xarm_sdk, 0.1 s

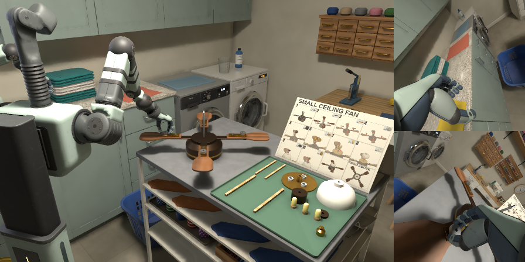R 489 -256 118, 1 0 -100, 73 -68 1, 19, tips 13 23 104, 18 55 106, 4 56 106, -10 49 102. L 427 332 281, 0 0 -100, -99 -17 0, 48, tips 13 -9 104, 17 -70 106, 4 -70 105, -10 -71 103. Base. Camera -704 -768 712, 87 26 -42, 28 -96 -1
right.set_servo_cartesian([489.1, -255.6, 117.6, 179.5, -0.5, 46.8])
right.set_gripper_position(206)
right.move_thumb(12.7, 23.4, 104.0)
right.move_index(18.0, 54.8, 105.5)
right.move_middle(3.5, 56.2, 105.5)
right.move_ring(-10.3, 49.2, 101.9)
left.set_servo_cartesian([426.8, 332.3, 281.3, -179.9, -0.1, -80.4])
left.set_gripper_position(506)
left.move_thumb(12.7, -9.1, 104.3)
left.move_index(17.3, -69.9, 105.6)
left.move_middle(3.5, -69.5, 105.2)
left.move_ring(-10.5, -70.6, 102.6)
base.move(0.0, 0.0, 0.0)

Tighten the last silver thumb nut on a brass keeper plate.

right.set_servo_cartesian([487.3, -256.3, 118.1, 179.8, -0.4, 46.9])
right.set_gripper_position(50)
right.move_thumb(13.3, 28.3, 102.7)
right.move_index(17.7, 49.7, 104.0)
right.move_middle(3.6, 53.2, 104.9)
right.move_ring(-10.3, 48.7, 101.8)
left.set_servo_cartesian([426.1, 331.8, 281.8, -179.8, -0.1, -80.4])
left.set_gripper_position(508)
left.move_thumb(12.6, -8.8, 104.1)
left.move_index(17.9, -70.3, 104.8)
left.move_middle(3.3, -70.0, 105.7)
left.move_ring(-10.4, -70.7, 102.6)
base.move(-0.1, 0.0, 0.0)
